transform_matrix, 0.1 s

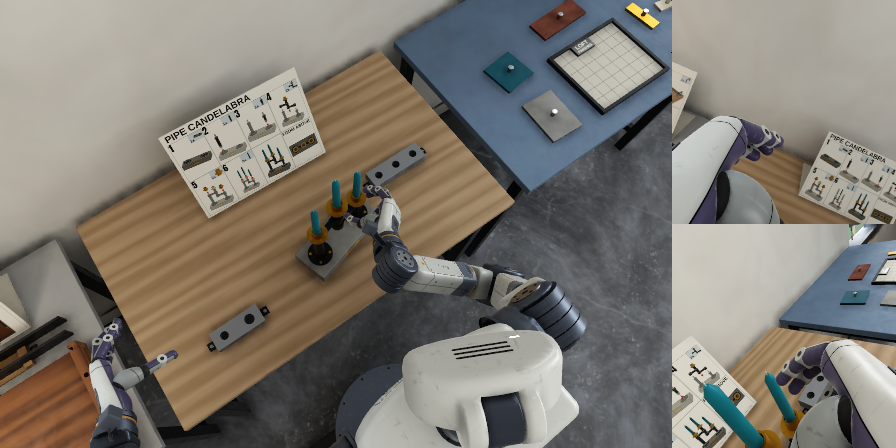R 490 -171 359, 78 20 -59, 25 -97 -1, 60, tips 15 9 124, 24 84 125, 6 84 126, -10 41 66, -21 39 59. L 459 341 531, 39 -76 -52, -89 -45 0, 96, tips 15 12 123, 21 -106 124, 4 -106 125, -13 -107 122, -28 -104 102. Base. Camera 147 131 1435, 29 -20 -93, -60 -80 -2
right matrix: 0.574 0.250 0.779 0.490 0.144 -0.968 0.205 -0.171 0.806 -0.005 -0.592 0.359; gripper: 0.060; thumb: 0.015 0.009 0.124; index: 0.024 0.084 0.125; middle: 0.006 0.084 0.126; ring: -0.010 0.041 0.066; little: -0.021 0.039 0.059
left matrix: 0.238 -0.891 0.386 0.459 -0.467 -0.454 -0.759 0.341 0.852 0.001 -0.524 0.531; gripper: 0.096; thumb: 0.015 0.012 0.123; index: 0.021 -0.106 0.124; middle: 0.004 -0.106 0.125; ring: -0.013 -0.107 0.122; little: -0.028 -0.104 0.102
base: 0.000 0.000 0.000

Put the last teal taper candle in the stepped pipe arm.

right matrix: 0.574 0.248 0.780 0.455 0.143 -0.969 0.202 -0.179 0.806 -0.004 -0.592 0.370; ring: -0.010 0.040 0.066; little: -0.021 0.039 0.058
left matrix: 0.238 -0.891 0.386 0.459 -0.467 -0.454 -0.759 0.342 0.852 0.001 -0.524 0.531
